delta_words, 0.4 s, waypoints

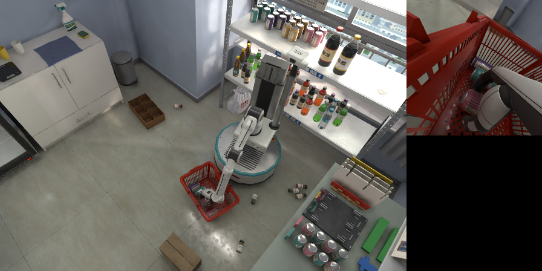R 31 2287 918, -6 99 -13, -52 8 85, 78, tips 21 17 176, 34 116 178, 9 116 178, -14 57 94, -30 56 85. Base. Camera 2333, 0 81 59, 100 -1 0

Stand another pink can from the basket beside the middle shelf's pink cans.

R right 2 down 9 near 4 tipaway 0 close 22t500511500i500495500m500489500r499500500l500500500 B500500500
